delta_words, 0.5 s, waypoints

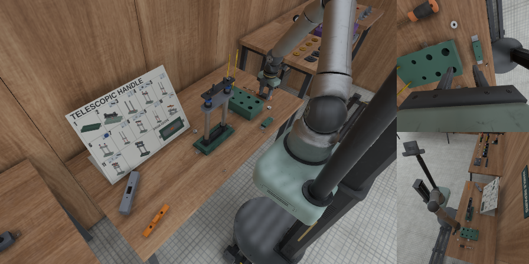R 351 791 981, 0 100 -1, 56 -1 -83, 44. Base. Camera 1633, 0 74 67, 100 0 0

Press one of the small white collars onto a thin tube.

R right 77 down 106 away 76 cw 3 B500500500
